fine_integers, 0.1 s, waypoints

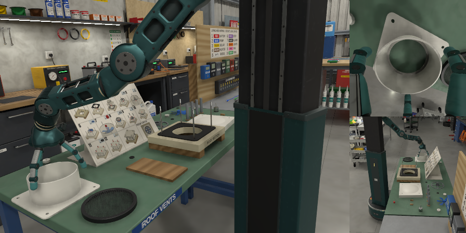R 434 -414 877, 0 1 -100, -27 96 1, 148, tips 0 -91 149, 79 46 149, -79 45 149. Base. Camera 544 431 1233, -55 -79 -26, -81 58 -6
43356,-41353,87714,-4224,31120,108,14780,0,-9115,14856,7905,4564,14901,-7857,4536,14892,0,0,0

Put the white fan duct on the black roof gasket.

43363,-41304,87408,-4198,31129,-38,14780,0,-9196,14859,7955,4542,14886,-7866,4591,14877,0,0,0
